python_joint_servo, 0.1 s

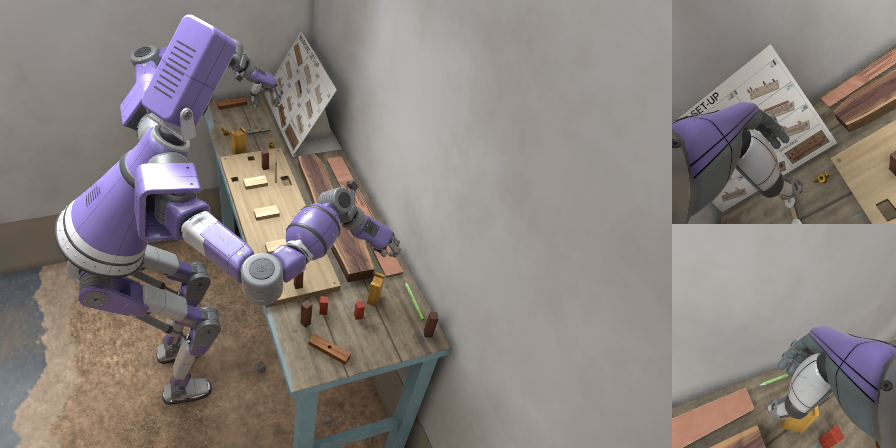R joints 112 66 -76 109 44 -79 99, 603 -334 944, 31 16 -94, 65 -76 9, 44, tips 15 17 125, 24 76 125, 6 77 125, -10 40 66. L joints -8 85 54 124 76 -72 31, 452 373 971, 1 0 -100, -100 0 -1, 54, tips 15 -12 124, 24 -81 125, 6 -81 125, -10 -40 66. Torso joints 343. Base. Camera 56 -1259 2107, 28 64 -72, 94 -33 7
right.servo_j([1.953, 1.152, -1.328, 1.898, 0.773, -1.387, 1.733])
right.gripper.move(0.044)
right.move_thumb(0.015, 0.017, 0.125)
right.move_index(0.024, 0.076, 0.125)
right.move_middle(0.006, 0.077, 0.125)
right.move_ring(-0.010, 0.040, 0.066)
left.servo_j([-0.132, 1.480, 0.947, 2.161, 1.324, -1.248, 0.548])
left.gripper.move(0.054)
left.move_thumb(0.015, -0.012, 0.124)
left.move_index(0.024, -0.081, 0.125)
left.move_middle(0.006, -0.081, 0.125)
left.move_ring(-0.010, -0.040, 0.066)
torso.move(0.343)
base.move(0.000, 0.000, 0.000)

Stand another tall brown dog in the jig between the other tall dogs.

right.servo_j([1.947, 1.135, -1.324, 1.795, 0.734, -1.418, 1.826])
right.move_ring(-0.010, 0.040, 0.065)
left.move_ring(-0.010, -0.040, 0.065)
